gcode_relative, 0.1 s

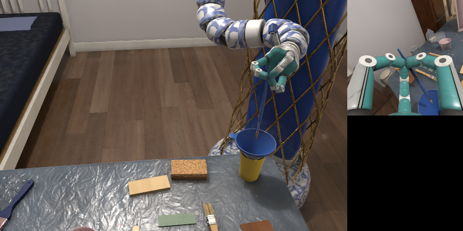R 589 177 345, 99 13 -1, 6 -53 -85, 2, tips 0 -8 132, 9 5 132, -8 2 133. Camera 1243 419 732, -61 -51 -60, -64 77 0

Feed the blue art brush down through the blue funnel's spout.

G91 G1 X0.7 Y0.5 Z-6.2 A-0.9 B0.5 C0.0 S0.5
